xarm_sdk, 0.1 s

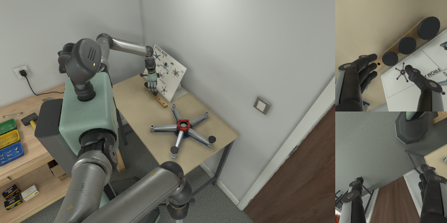R 307 -410 327, 0 0 -100, 10 100 0, 126, tips 0 -75 145, 23 74 147, 0 74 147, -23 74 147. L 401 575 106, 8 -4 -100, 41 91 0, 64, tips 0 41 145, 23 -40 146, 0 -40 147, -23 -40 146. Base. Camera 226 -628 1165, 15 65 -74, 97 -23 -1
right.set_servo_cartesian([307.4, -410.4, 327.4, 179.9, -0.1, 174.4])
right.set_gripper_position(850)
right.move_thumb(0.0, -75.3, 145.1)
right.move_index(23.0, 73.6, 146.7)
right.move_middle(0.0, 73.6, 146.7)
right.move_ring(-23.0, 73.6, 146.7)
left.set_servo_cartesian([401.0, 574.7, 106.2, -179.8, 5.2, 155.6])
left.set_gripper_position(431)
left.move_thumb(0.0, 41.1, 144.6)
left.move_index(23.0, -39.5, 146.4)
left.move_middle(0.0, -40.5, 146.7)
left.move_ring(-23.0, -39.9, 146.3)
base.move(0.0, 0.0, 0.0)

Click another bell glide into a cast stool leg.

right.set_servo_cartesian([307.2, -410.5, 327.3, 179.9, -0.2, 174.4])
left.set_servo_cartesian([401.3, 572.5, 106.2, -179.8, 5.2, 155.6])
left.set_gripper_position(432)
left.move_thumb(0.0, 41.3, 144.5)
left.move_index(23.0, -39.9, 146.4)
left.move_middle(0.0, -40.9, 146.6)
left.move_ring(-23.0, -39.6, 146.4)
